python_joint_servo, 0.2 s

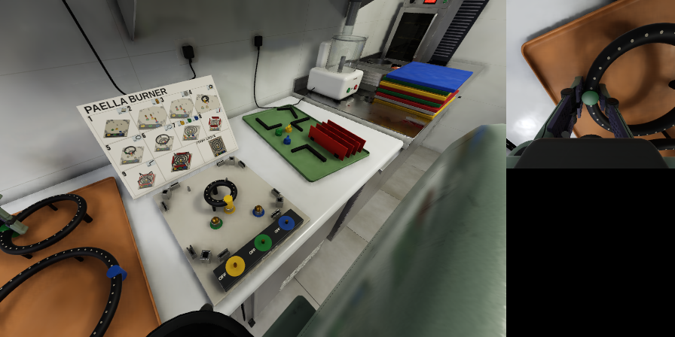R joints -56 99 84 62 -95 -99 16, 813 267 41, 0 0 -100, -39 -92 0, 24. Torso joints 615. Base. Head -40 43. Camera 219 -53 488, 56 -47 -68, -64 -76 0
arm.servo_j([-0.974, 1.719, 1.474, 1.078, -1.656, -1.721, 0.279])
arm.gripper.move(0.024)
torso.move(0.615)
base.move(0.000, 0.000, 0.000)
head.move(-0.701, 0.750)

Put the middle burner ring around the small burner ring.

arm.servo_j([-0.973, 1.730, 1.464, 1.079, -1.660, -1.734, 0.277])
arm.gripper.move(0.000)
